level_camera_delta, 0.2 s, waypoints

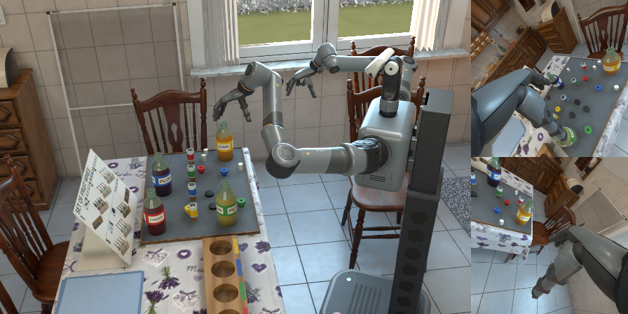R 251 1015 2144, 0 100 0, -92 0 38, 96, tips 17 -13 122, 29 106 123, 6 107 125, -13 40 67. L -46 913 1752, 0 100 0, 92 0 -38, 96, tips 17 13 122, 29 -106 123, 6 -107 125, -18 -107 121. Base. Camera 1321, -2 53 85, 100 4 0

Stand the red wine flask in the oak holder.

R499500500500500500500t500500500r500500500 L500500499 B506500552
